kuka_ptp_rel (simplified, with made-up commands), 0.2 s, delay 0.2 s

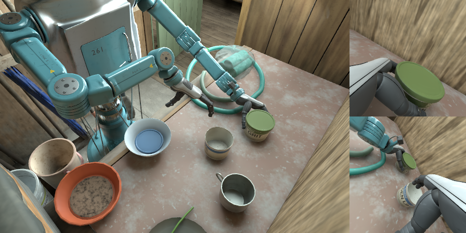R joints 87 10 -89 95 45 -76 56, 512 51 932, 4 -13 -99, 87 49 -2, 96, tips 15 -31 112, 21 125 112, 4 125 113. L joints 43 27 -40 61 -1 -13 120, 712 238 837, 62 -66 -42, -73 -68 1, 90, tips 14 5 124, 21 -101 125, 5 -99 125. Torso joints 294. Camera 854 -403 1546, -44 49 -75, 74 67 0

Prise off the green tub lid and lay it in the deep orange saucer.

R: PTP_REL {A1 -0.86, A2 -4.28, A3 1.23, A4 -8.80, A5 2.50, A6 5.36, A7 -5.65}
L: PTP_REL {A1 -3.26, A2 4.28, A3 -1.90, A4 7.96, A5 0.37, A6 -0.30, A7 1.22}
L: GRIP(75.2)
